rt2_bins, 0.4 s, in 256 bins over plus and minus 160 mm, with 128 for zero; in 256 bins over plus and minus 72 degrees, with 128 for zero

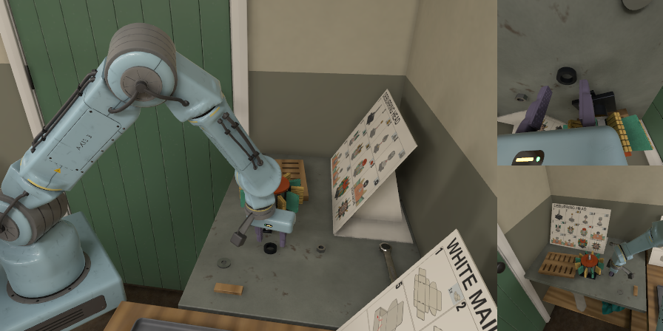R 495 -200 36, 14 10 -98, -56 83 0, 45. Camera 63 -749 606, 52 71 -47, 81 -59 -1

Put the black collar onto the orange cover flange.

0 128 128 125 128 128 128 94
